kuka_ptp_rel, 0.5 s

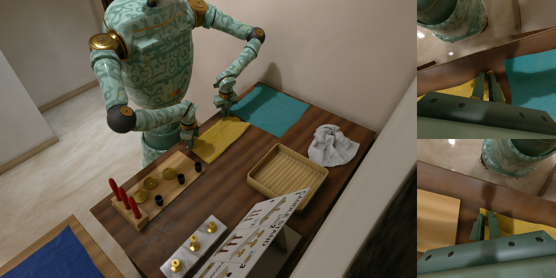R joints 81 31 -113 114 85 -81 85, 354 -116 13, -1 0 -100, -49 87 0, 10. L joints 73 40 -105 120 82 -89 83, 337 153 13, 0 1 -100, 50 87 1, 11. Torso joints 313. Base. Camera 980 -650 897, -48 50 -72, 74 67 -2

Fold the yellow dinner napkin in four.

R: PTP_REL {A1 -0.12, A2 -0.95, A3 0.17, A4 -0.36, A5 0.13, A6 -0.11, A7 0.64}
R: GRIP(0.0)
L: PTP_REL {A1 -0.09, A2 -1.05, A3 0.07, A4 -0.22, A5 0.03, A6 -0.23, A7 0.94}
L: GRIP(1.1)
